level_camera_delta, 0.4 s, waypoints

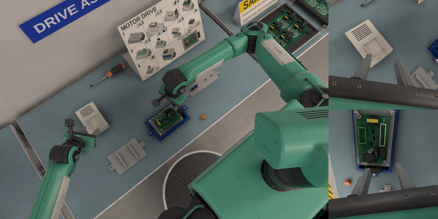R 38 958 376, -2 100 -3, -78 0 62, 52. L -296 923 244, 12 78 62, 98 -1 -18, 48. Base. Camera 1064, 1 94 34, 100 -1 0

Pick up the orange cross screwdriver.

R533439502463519534500 L512513641489538504500 B500500500
